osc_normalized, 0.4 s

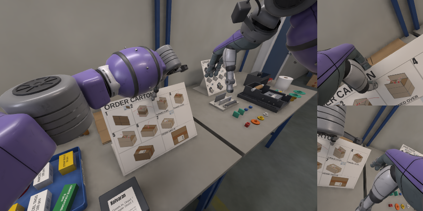R 502 -246 375, 0 0 -100, 100 0 0, 96, tips 15 -12 123, 21 106 124, 4 106 125, -13 107 122. L 675 -55 247, 13 5 -99, -90 -41 -14, 10, tips 15 -30 125, 21 -56 126, 4 -53 125, -12 -54 122. Base. Head -9 33. Camera 174 -13 516, 83 -13 -54, -15 -99 0

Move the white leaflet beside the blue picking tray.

[0.000, 0.000, 0.000, 0.000, 0.000, 0.000, -1.00, 0.000, 0.000, 0.000, 0.000, 0.000, 0.000, 0.000, 0.000, 0.000, 0.000, 0.000, 0.000, 0.000, 0.000, 0.000, 0.000, 0.000, 0.000, 1.00, 0.018, -0.189, -0.078, -0.006, 0.112, -0.044, 0.000, 0.024, -0.026, 0.004, 0.044, -0.014, 0.000, 0.000, 0.000, 0.000, 0.000]
